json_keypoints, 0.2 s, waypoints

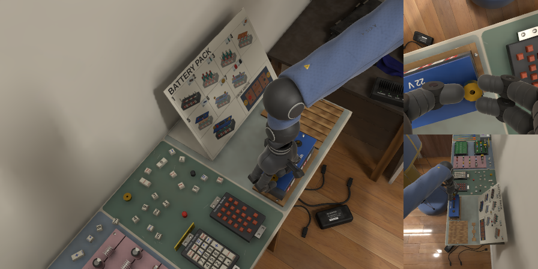R 572 -215 94, 0 1 -100, 11 99 1, 14, tips 0 -19 158, 15 17 160, -15 17 160. Base. Camera 263 183 1092, 47 -28 -83, -62 -78 -9
{"arm": {"points": [571.6, -215.4, 214.0, 570.4, -231.6, 93.9, 574.0, -197.8, 94.1], "thumb": [0.0, -19.1, 158.0], "index": [15.2, 17.5, 160.2], "middle": [-15.2, 17.2, 160.0]}, "base": [0.0, 0.0, 0.000]}

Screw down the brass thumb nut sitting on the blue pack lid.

{"arm": {"points": [570.9, -214.7, 212.7, 566.6, -223.0, 92.7, 576.7, -205.3, 92.8], "thumb": [0.0, -13.6, 155.7], "index": [15.2, 12.1, 157.8], "middle": [-15.2, 12.7, 157.7]}, "base": [0.1, 0.1, 0.000]}
